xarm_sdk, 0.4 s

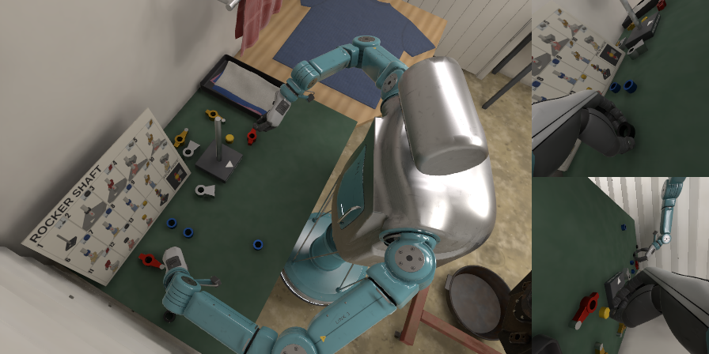R 443 -217 92, 58 -6 -81, 10 99 0, 5, tips 15 37 124, 21 57 125, 5 57 125. L 590 280 16, 4 3 -100, -59 81 0, 25, tips 15 -26 124, 21 -67 125, 4 -65 125. Base. Camera 420 429 1012, -3 -44 -90, -98 -16 11
right.set_servo_cartesian([443.3, -217.5, 92.1, 180.0, 35.9, 174.0])
right.set_gripper_position(45)
right.move_thumb(14.7, 36.9, 124.1)
right.move_index(20.8, 57.2, 125.4)
right.move_middle(4.5, 56.8, 125.3)
left.set_servo_cartesian([590.4, 280.2, 15.7, -179.8, 3.0, -144.0])
left.set_gripper_position(222)
left.move_thumb(15.3, -25.8, 124.3)
left.move_index(20.8, -66.6, 125.4)
left.move_middle(3.9, -65.3, 125.4)
base.move(0.0, 0.0, 0.0)

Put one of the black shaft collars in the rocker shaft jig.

right.set_gripper_position(43)
right.move_thumb(14.8, 36.9, 124.0)
right.move_middle(4.5, 57.0, 125.4)
left.set_servo_cartesian([590.2, 279.8, 34.8, -179.3, 3.1, -144.5])
left.set_gripper_position(93)
left.move_thumb(16.2, -36.9, 122.0)
left.move_index(20.4, -58.7, 123.4)
left.move_middle(4.1, -62.5, 124.5)
